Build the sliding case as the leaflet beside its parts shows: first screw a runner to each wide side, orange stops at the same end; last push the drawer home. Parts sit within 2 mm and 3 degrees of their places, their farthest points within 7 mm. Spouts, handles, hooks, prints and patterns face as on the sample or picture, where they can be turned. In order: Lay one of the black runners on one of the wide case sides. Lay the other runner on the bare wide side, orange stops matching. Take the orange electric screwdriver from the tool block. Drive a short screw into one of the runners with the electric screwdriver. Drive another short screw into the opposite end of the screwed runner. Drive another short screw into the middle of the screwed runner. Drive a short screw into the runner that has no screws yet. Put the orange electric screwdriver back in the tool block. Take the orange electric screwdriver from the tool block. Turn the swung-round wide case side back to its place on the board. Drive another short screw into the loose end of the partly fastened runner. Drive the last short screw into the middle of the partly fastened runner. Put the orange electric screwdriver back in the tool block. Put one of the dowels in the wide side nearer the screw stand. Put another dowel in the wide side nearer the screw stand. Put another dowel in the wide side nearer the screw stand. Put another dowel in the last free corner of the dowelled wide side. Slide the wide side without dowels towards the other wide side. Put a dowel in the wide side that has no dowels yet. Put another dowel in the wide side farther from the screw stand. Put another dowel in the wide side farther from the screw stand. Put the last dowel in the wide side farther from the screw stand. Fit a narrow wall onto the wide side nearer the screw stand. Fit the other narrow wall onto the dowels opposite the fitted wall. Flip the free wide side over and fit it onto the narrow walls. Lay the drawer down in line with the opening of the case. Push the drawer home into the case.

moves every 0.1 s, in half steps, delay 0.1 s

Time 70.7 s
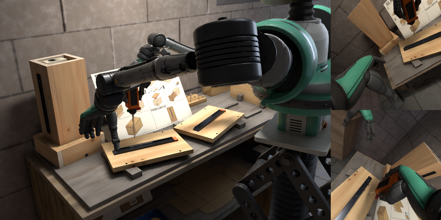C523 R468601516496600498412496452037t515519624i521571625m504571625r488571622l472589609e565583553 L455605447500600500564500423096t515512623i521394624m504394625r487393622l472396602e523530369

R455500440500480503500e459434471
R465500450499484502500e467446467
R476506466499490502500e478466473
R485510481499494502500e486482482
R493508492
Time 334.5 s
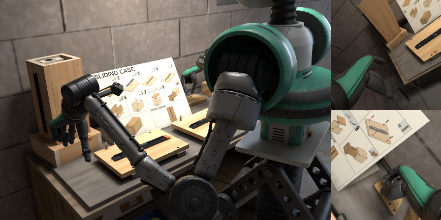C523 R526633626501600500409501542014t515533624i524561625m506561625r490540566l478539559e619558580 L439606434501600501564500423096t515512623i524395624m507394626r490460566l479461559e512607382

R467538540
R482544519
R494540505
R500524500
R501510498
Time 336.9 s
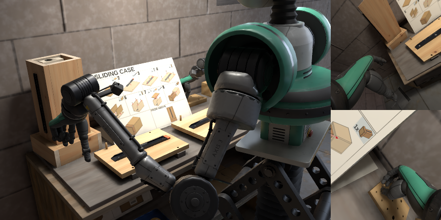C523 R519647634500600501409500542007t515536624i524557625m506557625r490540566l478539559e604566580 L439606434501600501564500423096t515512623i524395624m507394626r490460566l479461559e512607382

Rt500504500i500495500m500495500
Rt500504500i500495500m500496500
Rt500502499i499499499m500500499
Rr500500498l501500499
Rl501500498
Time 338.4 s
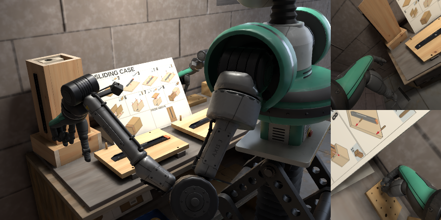C523 R519635634500600501409500542000t515540625i524552626m506551625r490541561l478540556e609561581 L439606434501600501564500423096t515512623i524395624m507394626r490460566l479461559e512607382

R570480420498500499500
R572492411
R561502405
R540502399
R497502399
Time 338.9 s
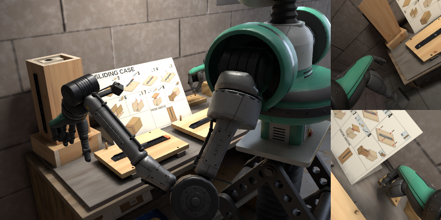C523 R535628614500600502410499543000t515540624i524552626m506551625r490541561l478540555e632554576 L439606434501600501564500423096t515512623i524395624m507394626r490460566l479461559e512606382

R458502404
R434502408
R426502412
R425500414498500499500e430510522
R425500414
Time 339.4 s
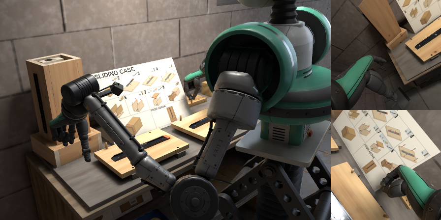C523 R525629590500600501410500543000t515540624i524552626m506551625r490541561l478540555e629556577 L439606434501600501564500423096t515512623i524395624m507394626r490460566l479461559e512606382

R425498417
R427500415
R427500415
R425500414e403514498
R425500414
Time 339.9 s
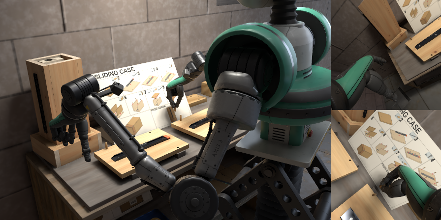C523 R505629567501600501410500543000t515540624i524552626m506551625r490541561l478540555e607560581 L439606434501600501564500423096t515512623i524395624m507394626r490460566l479461559e512607382

R425498417501500498500
R429500419
R435504424e412512472
R447514438
R462524455
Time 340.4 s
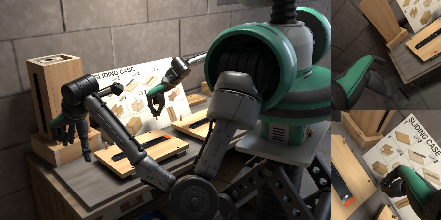C523 R486629546502600501410501543000t515540624i524552626m506551625r490541561l478540555e582564576 L439606434501600501564500423096t515512623i524395624m507394626r490460566l479461559e512607382

R481534475
R495534491
R500522500
hold
hold
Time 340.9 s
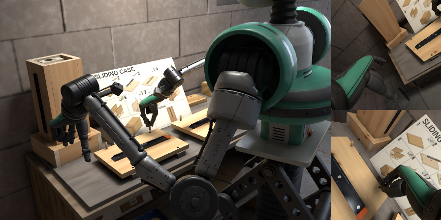C523 R481636540502600501410501543000t515540624i524552626m506551625r490541561l478540555e574568572 L439606434501600501564500423096t515512623i524395624m507394626r490460566l479461559e512607382

hold
R500504500t500505499m500498499l501500499
R500508500499498502500i499496498
R501510498r500501499
R501508498
R500508500
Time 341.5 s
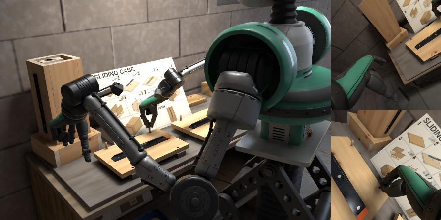C523 R481638540501600500409500542000t515541624i524552625m506551625r490541560l479540555e575569572 L439606434501600501564500423096t515512623i524395624m507394626r490460566l479461559e512607382

R500506500
R500506500
R500504500
R500504500
hold
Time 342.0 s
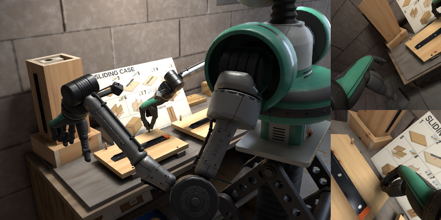C523 R481639540501600500409500542000t515541624i524551625m506550625r490542560l479540555e575570572 L439606434501600501564500423096t515512623i524395624m507394626r490460566l479461559e512606382

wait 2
Rt501503499i499498500m501500500
R500500500t500498499i500503500m500504500r500500502l500500502
R500498500t500493500i500509501m500509501r500498504
R500496500t500492501i500511501m500510501
R500490500t500493501i500508500m500510502r500499503l500500502
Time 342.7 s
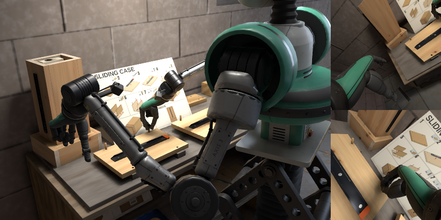C523 R481640539501600500409501542003t515538624i524557626m506555624r490540563l479540556e575570572 L439606434501600501564500423096t515512623i524395624m507394626r490460566l479461559e512607382

R500484500i499504499m500507501r500500502
R499476502m500505501r500500502l500500502
R503474502m500501500e502482507
R514474511i500499500m500498500
R527478524500498500500l500499501
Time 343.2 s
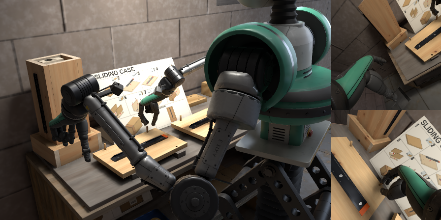C523 R481635540501600500409500542015t515533625i524563625m506563626r490540566l478540559e575568572 L439606434501600501564500423096t515512623i524395624m507394626r490460566l479461559e512607382

R548486545500496500500i500498500
R569494561i500499500
R580498573500496500500l501500500e599480529
R584500575500496500500e604476523
R584500575500496500500e607476515
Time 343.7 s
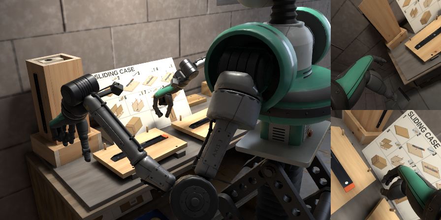C523 R497632554500600501408500539014t515532625i524561625m506561626r490540566l479539559e592564579 L439606434501600501564500423096t515512623i524395624m507394626r490460566l479461559e512607382

R582502574498496499500
R582500574498494499500
R584500575500494500500
R585500576500496500500
R584500575500496500500
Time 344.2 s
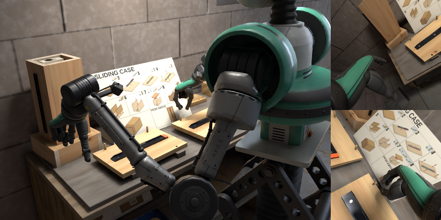C523 R516632572500600500406500535014t515532625i524561625m506561626r490540566l479539559e619558580 L439606434501600501564500423096t515512623i524395624m507394626r490460566l479461559e512607382

R582500574500496500500
R578500576500496500500
R562500586501496498500
R540500599501496498500
R503500604
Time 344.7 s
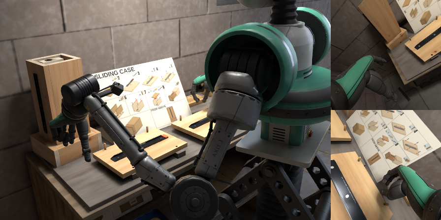C523 R538632595500600501405500532014t515532625i524561625m506561626r490540566l479539559e638554574 L439606434501600501564501423096t515512623i524395624m507394626r490460566l479461559e512607382

R475500604500498500500
R456500602e429506529
R453500603500498500500e421508527
R451496602
R454500598
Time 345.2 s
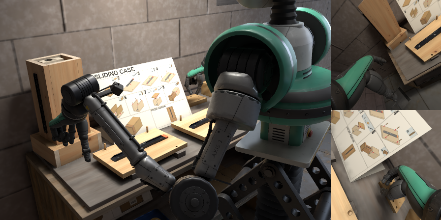C523 R531632622500600500405500530014t515532625i524561625m506561626r490540566l479539559e626555578 L439606434501600501564500423096t515512623i524395624m507394626r490460566l479461559e512607382

R455502597
R458510589503498500500
R468526567
R477540543
R490544520
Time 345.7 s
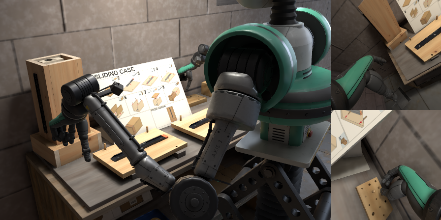C523 R521634642500600500404500529014t515532625i524561625m506561626r490540566l479539559e601563580 L439606434501600501564500423096t515512623i524395624m507394626r490460566l479461559e511607382

R498540506
R502524501
hold
hold
hold
R501508498
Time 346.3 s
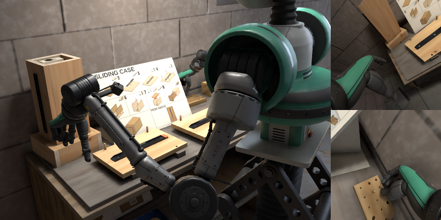C523 R520642645501600501404501529014t515532625i524561625m506561626r490540566l479539559e593568578 L439606434501600501564500423096t515512623i524395624m507394626r490460566l479461559e511607382

R501516498
R501520498
R500520500
R500514500
R500508500
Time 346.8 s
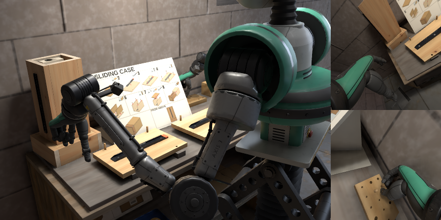C523 R520645645501600501404501529014t515532625i524561625m506561626r490540566l479539559e591570577 L439606434501600501564500423096t515512623i524395624m507394626r490460566l479461559e511607382

R500504500
hold
hold
hold
Rt500506500i500496501m500494500
Ri500496501
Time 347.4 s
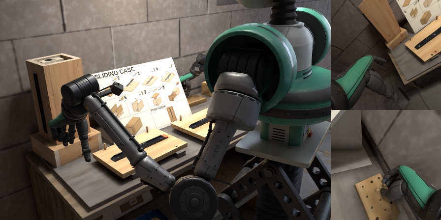C523 R520647645501600501404501529014t515532625i524561625m506561626r490540566l479539559e590571577 L439606434501600501564500423096t515512623i524395624m507394626r490460566l479461559e511607382

Rt500506500i500494500m500494500
Rt500505500i500492499m500494499
Rt500505499m500495499
Rt500503499i499498499m500498499r500500499
Rr500501498l500500498
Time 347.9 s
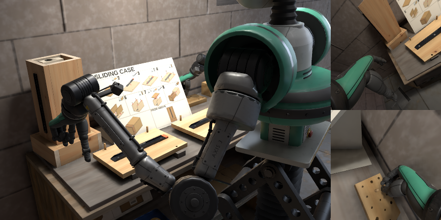C523 R520647645501600501404501529000t515539625i524553626m506552626r490540566l479539559e590571577 L439606434501600501564500423096t515512623i524395624m507394626r490460566l479461559e511607382

hold
Rr500501498
R500488500t500503499i500498499m500499499r500500498l500501498
R500470500t500504499i500497499m500498499r500500498
R501446498r500500498
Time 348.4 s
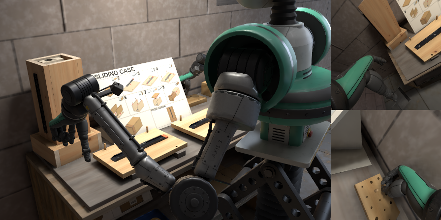C523 R520647645501600501404501529000t515540624i524554625m506553625r490541563l479539557e591571577 L439606434501600501564500423096t515512623i524395624m507394626r490460566l479461559e511607382

R502422497l500500499e538452517
R509422479
R520442445
R532468416
R537484400
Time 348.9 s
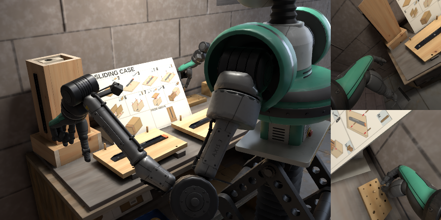C523 R523630638501600501404500529000t515540624i524554625m506553625r490541561l478540555e605560581 L439606434501600501564500423096t515512623i524395624m507394626r490460566l479461559e512607382

R537494394497498500500
R536500391
R536500391
R536500391498498499500
R536500391
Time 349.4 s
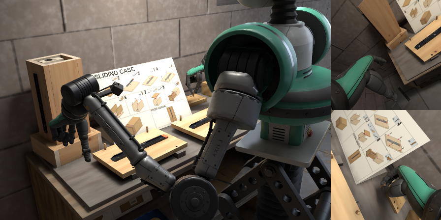C523 R531628613500600501404500529000t515540624i524554625m506553625r490541561l478540555e629555577 L439606434501600501564500423096t515512623i524395624m507394626r490460566l479461559e512607382

R536502391
R526500391497498498500
R503500391
R478500392498498499500
R456500397498496499500
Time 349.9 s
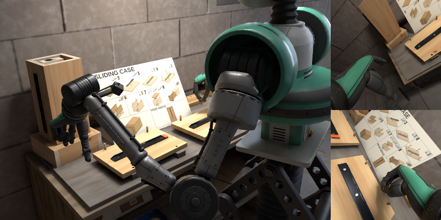C523 R537628582501600500404501528000t515540624i524554625m506552625r490541561l478540555e641553572 L439606434501600501564500423096t515512623i524395624m507394626r490460566l479461559e512607382

R444500403e438510528
R437500405498498499500e423508531
R437498405498498499500
R440500405498496499500
R438498407
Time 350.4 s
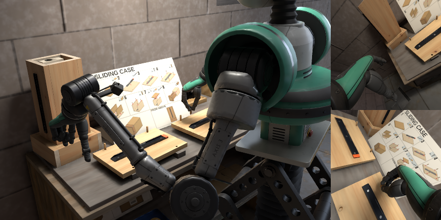C523 R522628557502600499403502525000t515540624i524554625m506552625r490541561l478540555e625556579 L439606434501600501564500423096t515512623i524395624m507394626r490460566l479461559e512607382

R438500407498498499500
R437498405498498499500e388518501
R440500405e387516493
R440500405500498500500e387514483
R440498405500496500500e390518473
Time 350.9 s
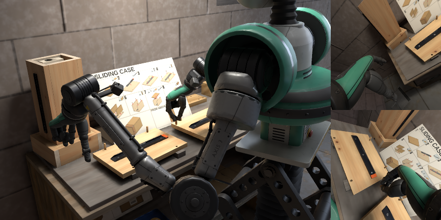C523 R506628532503600499403503523000t515540624i524554625m506552625r490541561l478540555e597561580 L439606434501600501564500423096t515512623i524395624m507394626r490460566l479461559e512607382

R438498407498496499500e394518463
R438500407e398518456
R438498407500498500500
R440500405500496500500
R440498405
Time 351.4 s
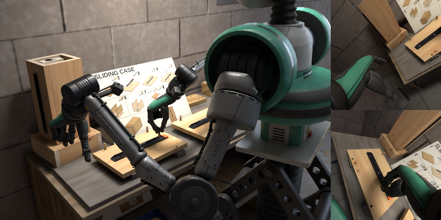C523 R490628507504600498402504521000t515540624i524554625m506552625r490541561l478540555e569565570 L439606434501600501564500423096t515512623i524395624m507394626r490460566l479461559e512607382

R440498405498498499500e420508427
R441498406498498499500e426504422
R442498412e435504421
R450506421499498502500e448510427
R459518438499498502500e462514438
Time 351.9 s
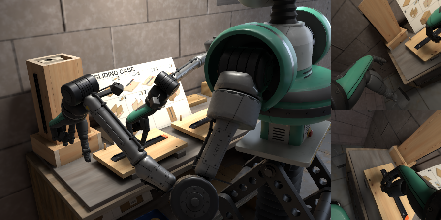C523 R474628483505600498402506519000t515540624i524554625m506552625r490541561l478540555e548568550 L439606434501600501564500423096t515512623i524395624m507394626r490460566l479461559e512607382

R470528457e478520453
R486536479e496534472
R498532496e509538489
R500518503e510524497
R500506503
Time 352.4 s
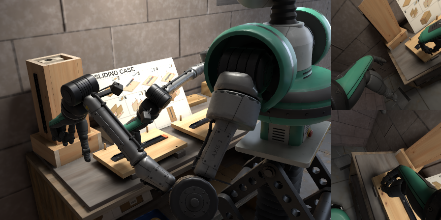C523 R469636475505600497402506518000t515540624i524554625m506552625r490541561l478540555e544574539 L439606434501600501564500423096t515512623i524395624m507394626r490460566l479461559e512607382

hold
hold
hold
R504506501502498501500
R507512501t500505498i499497499r499501499
